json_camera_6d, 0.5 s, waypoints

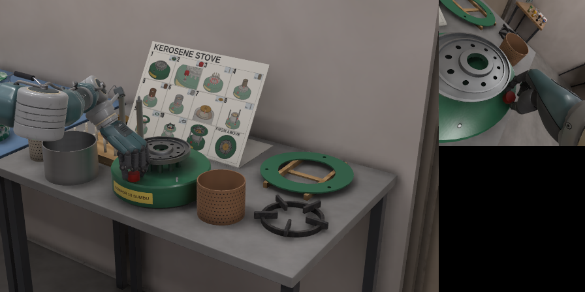R -212 66 1717, 0 90 43, 90 19 -40, 5, tips 0 33 124, 27 61 126, 7 44 73, -10 41 65, -22 40 59. Base. Camera 840, 1 -91 -40
{"arm": {"position": [-0.212, 0.066, 1.717], "rotation": [0.444, -0.384, 0.810, 0.896, 0.185, -0.403], "gripper": 0.005, "thumb": [0.000, 0.033, 0.124], "index": [0.027, 0.061, 0.126], "middle": [0.007, 0.044, 0.073], "ring": [-0.010, 0.041, 0.065], "little": [-0.022, 0.040, 0.059]}, "base": [0.000, 0.000, 0.000]}

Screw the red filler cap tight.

{"arm": {"position": [-0.212, 0.066, 1.716], "rotation": [0.447, -0.382, 0.809, 0.895, 0.188, -0.405], "gripper": 0.000, "thumb": [0.019, 0.040, 0.120], "index": [0.016, 0.054, 0.122], "middle": [0.007, 0.044, 0.073], "ring": [-0.010, 0.041, 0.065], "little": [-0.021, 0.040, 0.059]}, "base": [0.000, 0.000, -0.001]}
